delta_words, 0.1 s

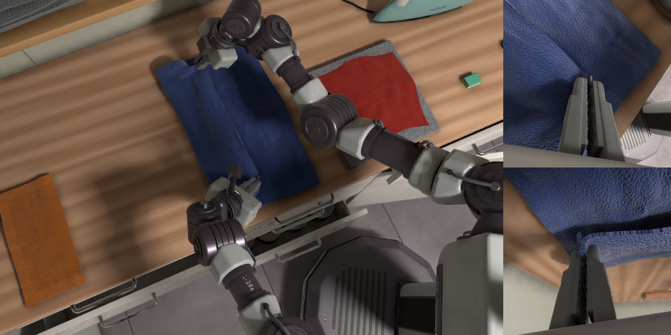R -135 1054 557, -51 86 -7, 34 13 -93, 4. L 14 1057 254, 46 70 54, 81 -8 -58, 4. Camera 1097, 0 96 27, 100 0 0

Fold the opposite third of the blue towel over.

R left 1 up 7 near 1 tipaway 8 tipleft 3 close 2 L left 2 up 8 near 1 tipnear 3 tipright 5 close 4
